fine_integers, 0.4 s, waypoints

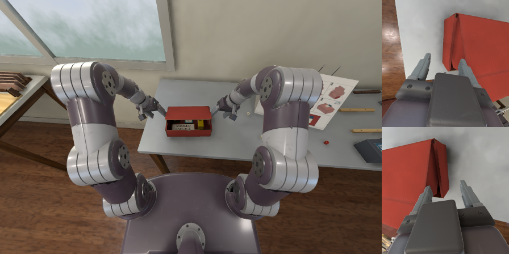R 470 -153 136, 14 32 -93, 11 -94 -31, 71. L 469 182 137, 15 -32 -93, -10 -94 31, 71. Base. Head 0 57. Camera 8 0 718, 55 0 -84, 0 -100 0
46991,-15277,13586,-28045,-1157,-2279,7063,46857,18176,13681,28048,-1064,2298,7076,0,0,0,12,9946

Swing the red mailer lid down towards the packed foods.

45477,-15569,8696,-28027,-1332,-2073,7200,45367,18487,8738,28117,-1220,2052,7201,13,7,0,12,9944
